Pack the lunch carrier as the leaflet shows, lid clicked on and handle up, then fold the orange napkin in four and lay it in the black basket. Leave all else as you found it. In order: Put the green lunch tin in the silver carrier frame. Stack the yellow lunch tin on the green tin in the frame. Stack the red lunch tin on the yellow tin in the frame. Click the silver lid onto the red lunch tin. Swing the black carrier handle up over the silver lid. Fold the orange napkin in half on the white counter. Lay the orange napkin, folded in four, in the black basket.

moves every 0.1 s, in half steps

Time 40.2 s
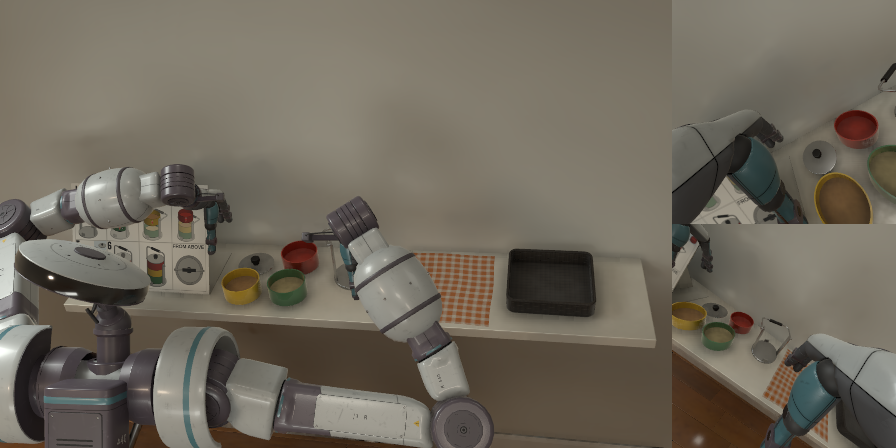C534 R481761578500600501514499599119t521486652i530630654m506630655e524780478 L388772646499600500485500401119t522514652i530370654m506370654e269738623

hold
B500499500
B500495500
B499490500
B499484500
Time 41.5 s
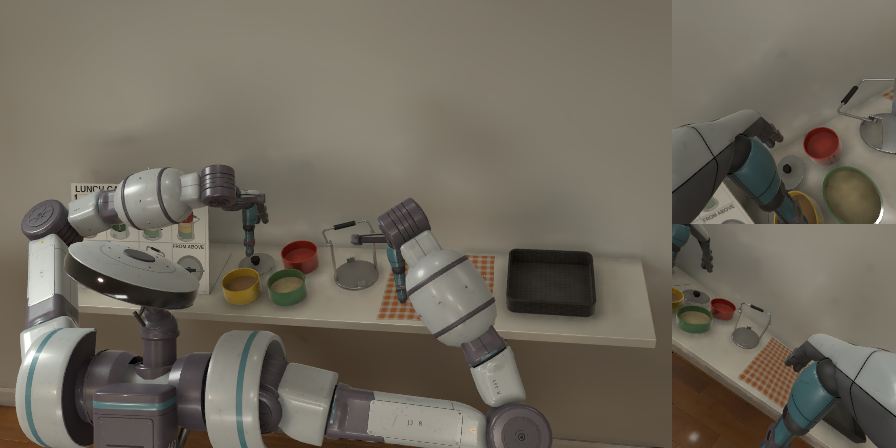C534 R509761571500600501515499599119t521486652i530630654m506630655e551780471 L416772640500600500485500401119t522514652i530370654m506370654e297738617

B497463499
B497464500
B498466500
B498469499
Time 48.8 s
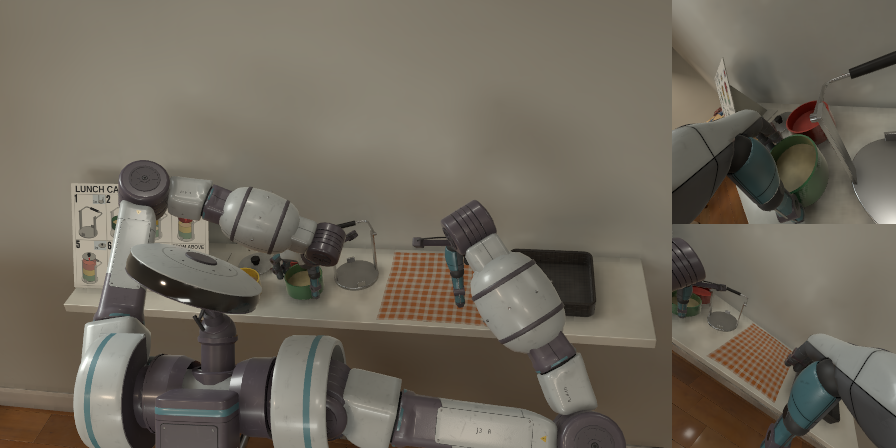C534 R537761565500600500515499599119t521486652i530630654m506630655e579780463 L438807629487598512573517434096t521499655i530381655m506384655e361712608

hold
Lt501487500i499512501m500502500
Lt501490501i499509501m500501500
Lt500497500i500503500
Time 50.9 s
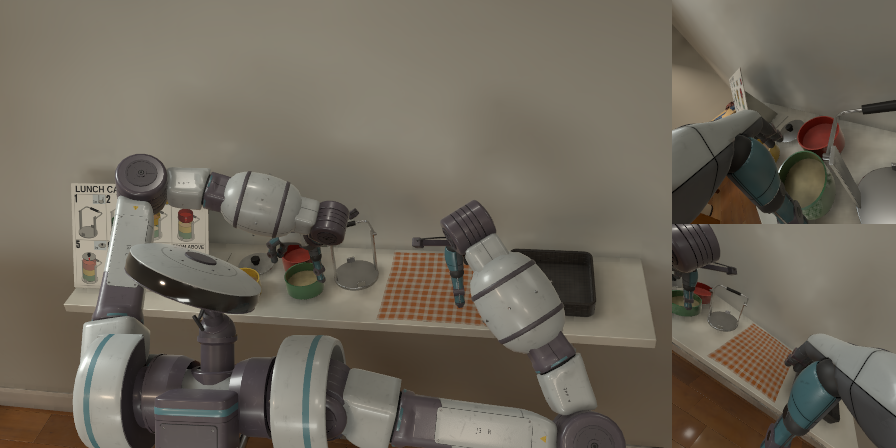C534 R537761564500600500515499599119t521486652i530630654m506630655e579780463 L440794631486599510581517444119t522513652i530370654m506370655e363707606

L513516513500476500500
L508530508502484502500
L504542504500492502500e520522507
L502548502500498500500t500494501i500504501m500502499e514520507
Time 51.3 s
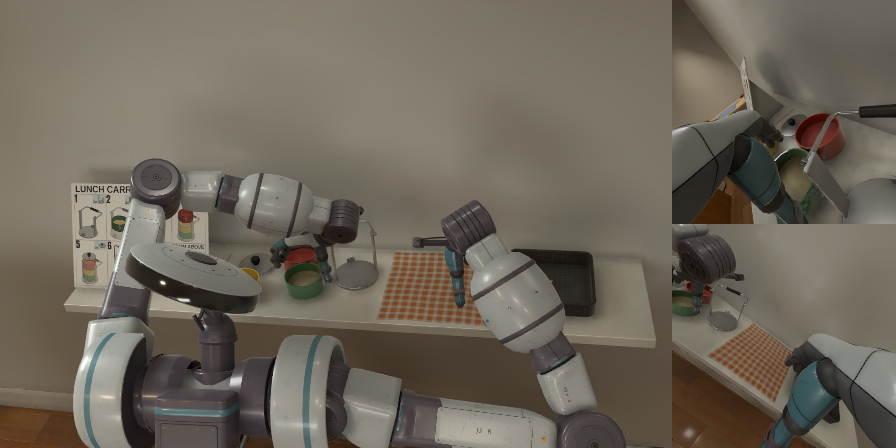C534 R537761565500600500515499599119t521486652i530630654m506630655e579780463 L442800633484598508587518455119t522513652i530370654m506370655e369712607

L500540500t500491501i500508501m500505499
L498530498t500488501i500510501m500508500
L500518500t500494500i500510500m500510500
Lt499495500i500499500m500511500
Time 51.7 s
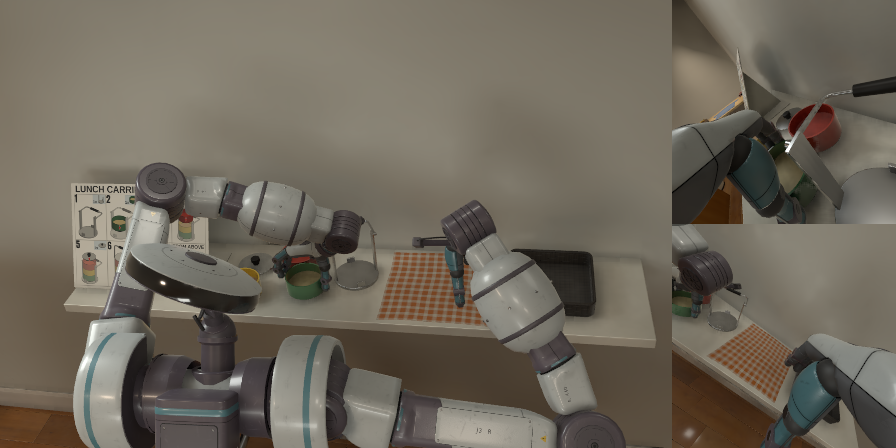C534 R537761565500600500515499599119t521486652i530630654m506630655e579780463 L442806633484598508587518455104t522503653i530380654m506378654e370715609

Li500501500m500501500
L500500498t500489501i500505501m500499500
Lt501483502i500512502m500501501
Lt501482502i499512502m500503501
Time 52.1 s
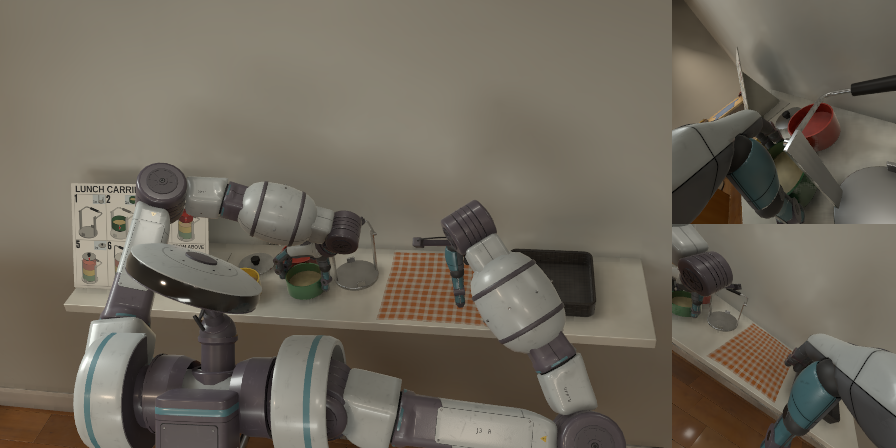C534 R537761565500600500515499599119t521486652i530630654m506630655e579780463 L442806632485598508587517455100t521500653i530379654m506380654e370715609

Lt501481501i499514501m500506500
hold
hold
Lm500504500
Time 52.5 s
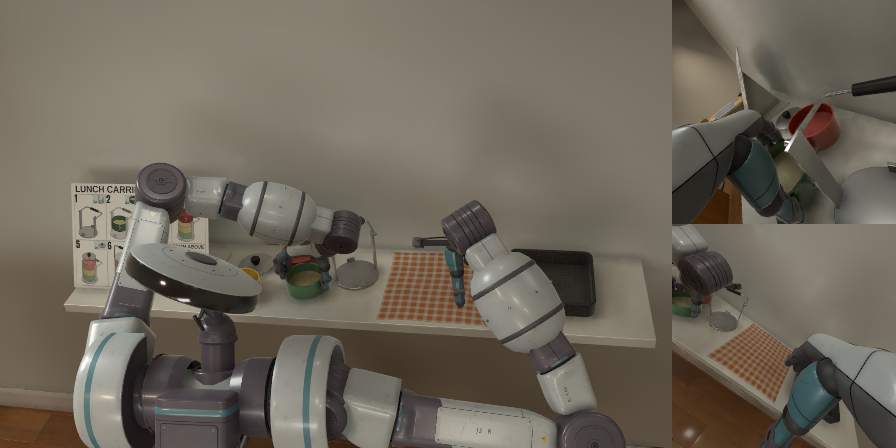C534 R537761565500600500515499599119t521486652i530630654m506630655e579780463 L442806633485598508587517455099t521500653i530381654m506382654e370715609

L500496500
L500480500
L500456500
L504426492500502500500
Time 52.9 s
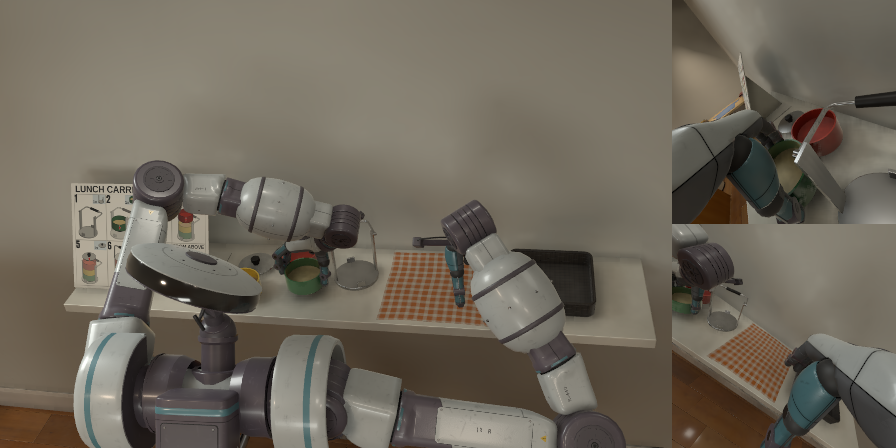C534 R537761565500600500515500599119t521486652i530630654m506630655e579780463 L442800633485598508587517454099t521500653i530381654m506382654e369713608

L511406481500506500500e493444476
L526404463500512500500e504438470
L537410446500516500500
L544418436500520500500
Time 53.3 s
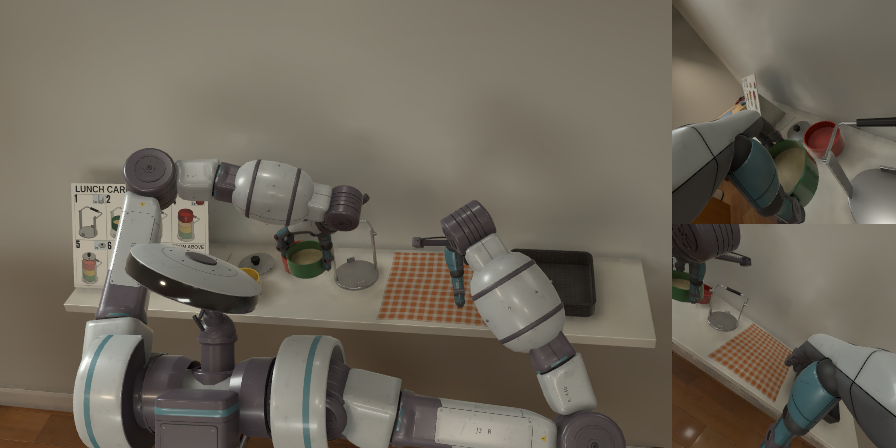C534 R537761565500600500515500599119t521486652i530630654m506630655e579780463 L448781624486599510583517446099t521500653i530381654m506382654e370702603

L548424437500522500500
L560438441500526500500
L575456454500530502500e548472475
L583484491500530500500e553492485
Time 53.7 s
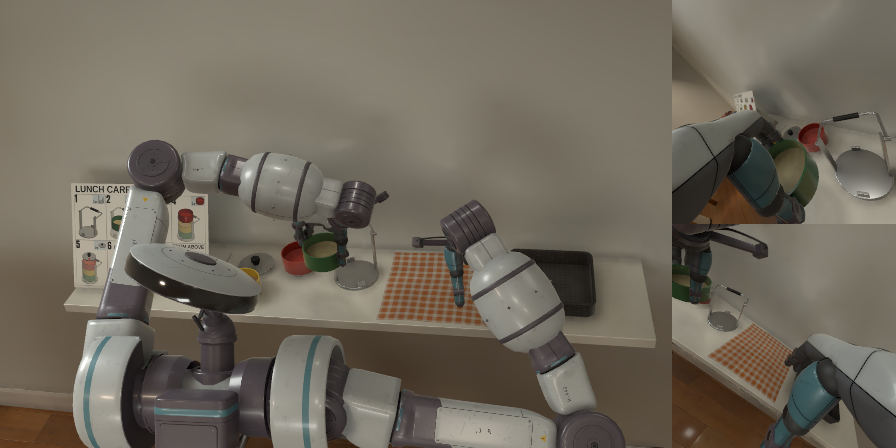C534 R537761564500600500515500599119t521486652i530630654m506630655e579780464 L462769613487598513570518431099t521500653i530381654m506382654e377694597

L585510527500528500500e550512497
L577524551498520500500e547546517
L567524556500510498500e542576533
L552516535500504498500e534578532
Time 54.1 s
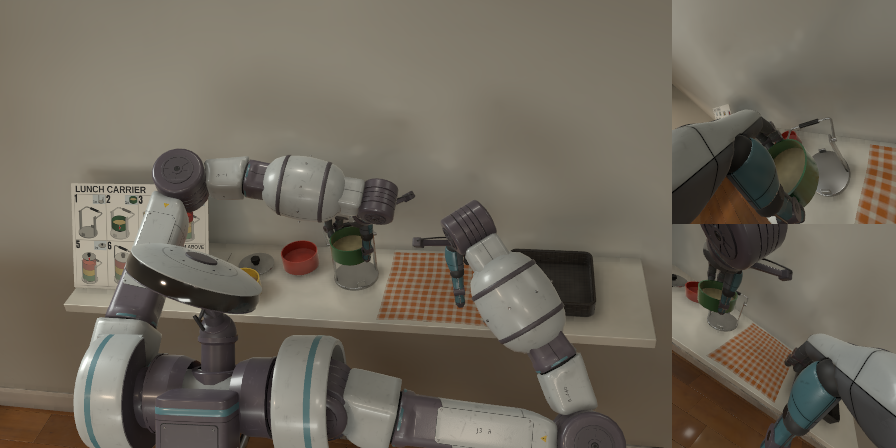C534 R537761565500600500515500599119t521486652i530630654m506630655e579780463 L478773622488598513561517423099t521500653i530381654m506382654e387702599

L537508510e529548516
L520500499
hold
L500500500502500498500
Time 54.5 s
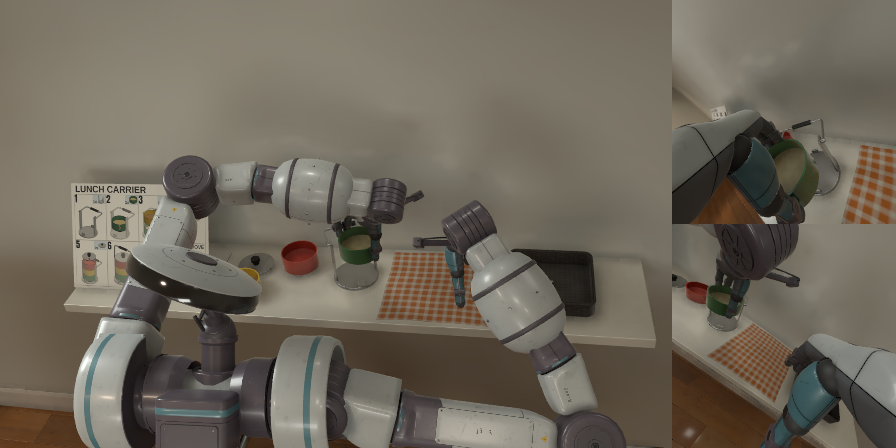C534 R537761564500600501515499599119t521486652i530630654m506630655e579780464 L482773622489598513561518422099t521500653i530381654m506382654e392708601

hold
Lt502481501
hold
hold
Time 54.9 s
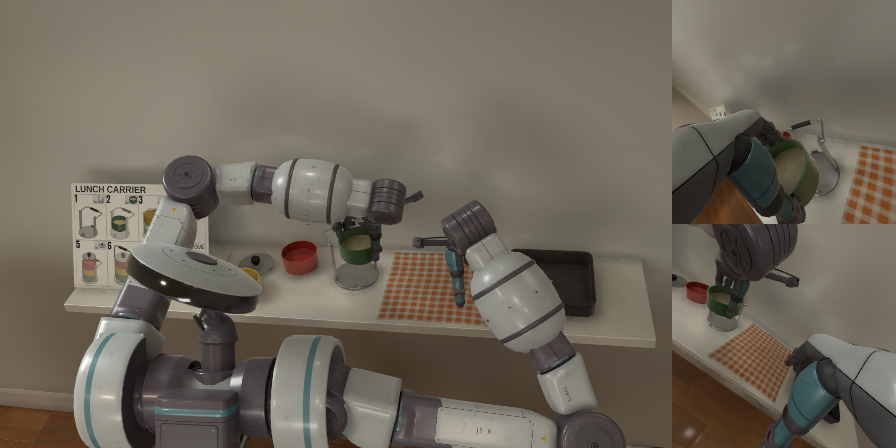C534 R537761565500600500515500599119t521486652i530630654m506630655e579780464 L482774623489598514561518423099t522500653i530381654m506382654e391708601

L495500516
L490504533498500500500
L485508547
L485512551
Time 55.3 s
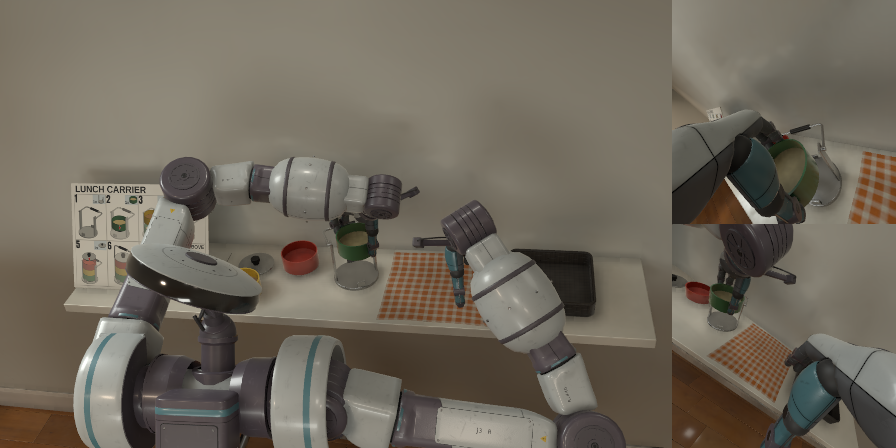C534 R537761565500600500515499599119t521486652i530630654m506630655e579781463 L479775630489599513561517422099t522500653i530381654m506382654e389710603

L487520549500500500500
L489528545
L492542538e493518510
L492552528e497522510
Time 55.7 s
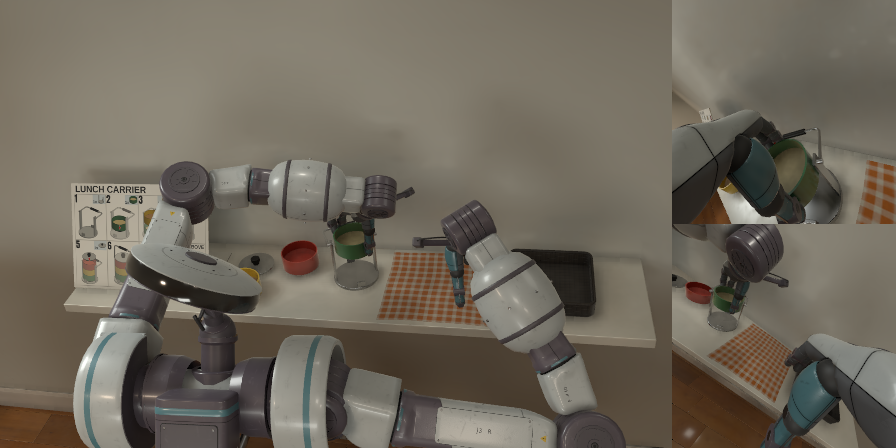C534 R537761565500600501515499599119t521486652i530630654m506630655e579780463 L477783639489599512561516422099t522500653i530381654m506382654e387714605

L495560516e499530512
L498564508e503534512
L500562504e501542514
L500558504e503546514
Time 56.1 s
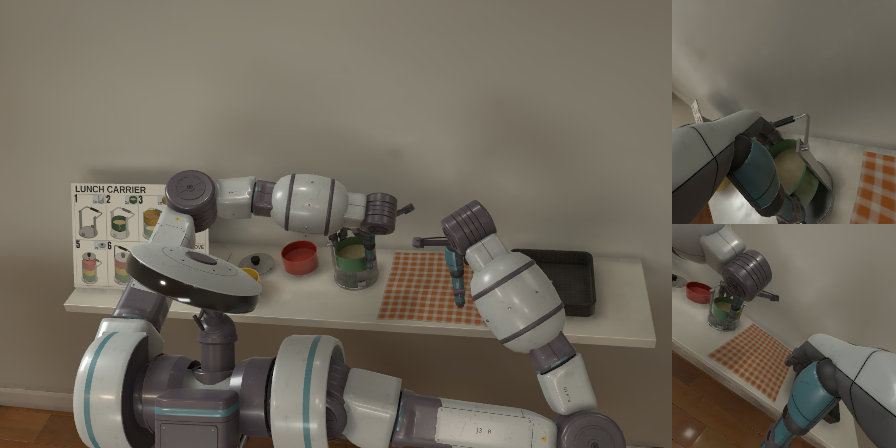C534 R537761565500600500515499599119t521486652i530630654m506630655e579780463 L477796641489599512561517422099t522500653i530381654m506382654e387722608

L500546502
L500534502
L500524498e498526508
L500520498e496526508
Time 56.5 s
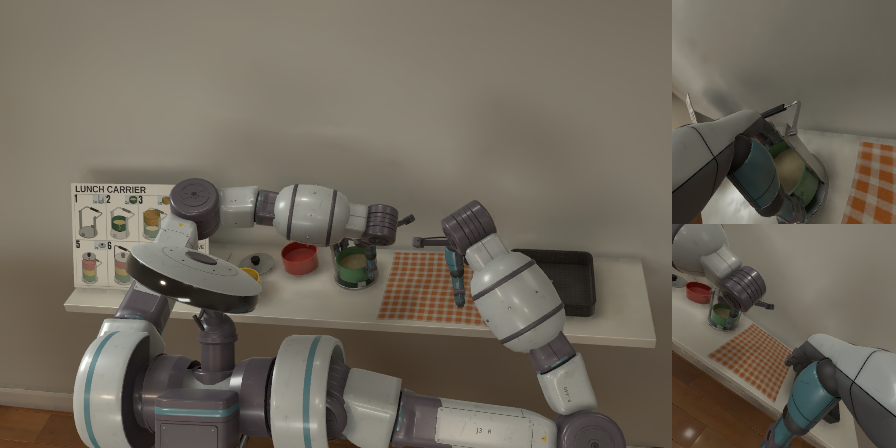C534 R537761565500600501515499599119t521486652i530630654m506630655e579780463 L477803641489599513561517422099t522500653i530381654m506382654e388728610

L500510500e496520506
Le500508502
L500498500
hold
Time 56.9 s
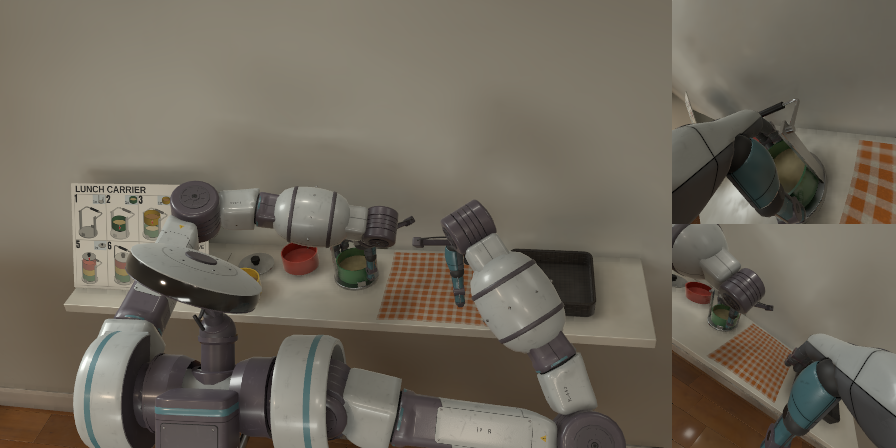C534 R537761565500600500515499599119t521486652i530630654m506630655e579780463 L477804641489599513561516422099t522500653i530381654m506382654e387731610

Lt500486501i500510502m500503500
L500500500t500495501i500503501m500501500
Lt500501500i500499500m500499500
hold
Lm500499500
Lt500501500i500499500m500499500
Lt500503500i500497500m500497500
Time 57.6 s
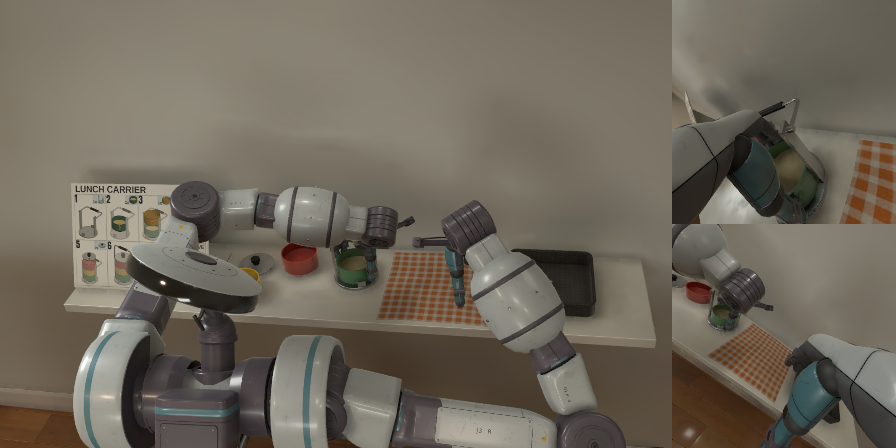C534 R537761565500600500515499599119t521486652i530630654m506630655e579780463 L477804641489599513561516422104t522503653i530378654m506380654e387731611

Lt500507500i500495500m500494500
Lt500505500i500497500m500496500
Li500500501
L500496500
